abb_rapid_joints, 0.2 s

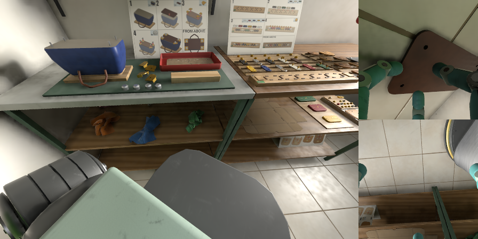R joints 112 72 -81 126 -121 140 94, 329 -348 771, 0 0 -100, 0 100 0, 142, tips 0 -82 147, 71 41 147, -71 41 147. L joints -21 16 -14 37 -3 -44 46, -80 442 30, -29 42 -86, -96 -13 25, 46, tips 0 30 147, 28 -16 147, -26 -15 146. Torso joints 23. Base. Camera 91 40 1059, 60 35 -72, 50 -86 0
T_ROB_R: MoveAbsJ [112.0,71.8,-81.3,126.0,-120.5,140.4,94.5], vmax, fine, tool0;
T_ROB_R: g_MoveTo 142.1;
T_ROB_R: Set_thumb [0.0,-81.8,146.7];
T_ROB_R: Set_index [70.7,40.8,146.7];
T_ROB_R: Set_middle [-70.7,40.8,146.7];
T_ROB_L: MoveAbsJ [-20.9,16.0,-13.9,37.4,-3.3,-44.4,46.5], vmax, fine, tool0;
T_ROB_L: g_MoveTo 46.1;
T_ROB_L: Set_thumb [0.0,30.4,146.5];
T_ROB_L: Set_index [28.2,-16.3,147.3];
T_ROB_L: Set_middle [-26.2,-14.8,146.3];
Set_torso [22.9];
Set_base [0.0,0.0,0.0];

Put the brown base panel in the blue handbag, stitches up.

T_ROB_L: MoveAbsJ [-25.0,15.7,-10.7,47.6,-2.7,-55.9,48.7], vmax, fine, tool0;
T_ROB_L: g_MoveTo 44.7;
T_ROB_L: Set_thumb [0.0,30.6,146.6];
T_ROB_L: Set_index [25.3,-15.5,147.2];
T_ROB_L: Set_middle [-26.5,-14.9,146.4];
Set_base [0.1,0.0,0.0];
